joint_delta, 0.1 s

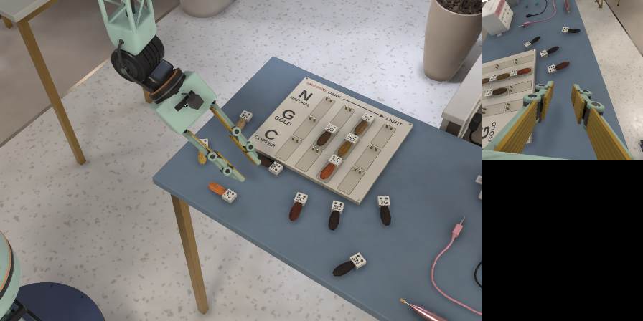R joints -71 48 132 61 -44 29, 443 563 95, 68 11 -72, -20 -92 -33, 40. Torso joints 227. Camera 914 -45 1082, -38 49 -78, 81 58 -3

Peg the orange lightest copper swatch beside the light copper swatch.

R459536503584422389500
